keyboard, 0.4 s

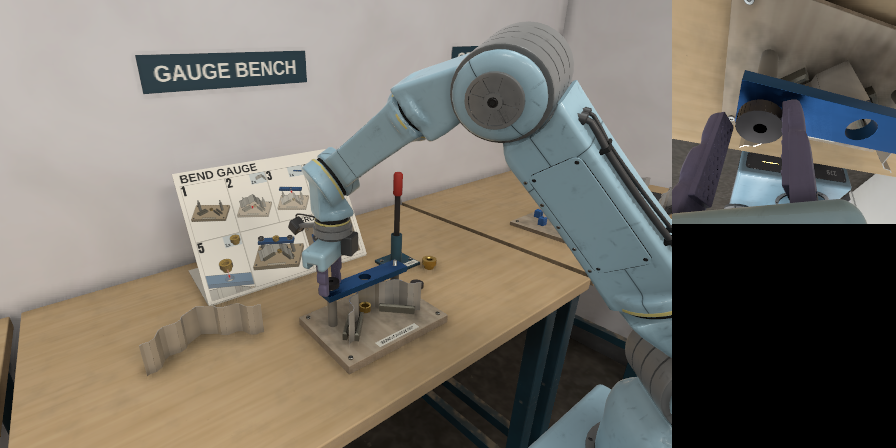R -15 379 646, 0 100 -1, 45 0 89, 38. Camera 492, -1 39 92, 100 3 0

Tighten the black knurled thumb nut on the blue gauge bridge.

> a13 r2 w1 q48
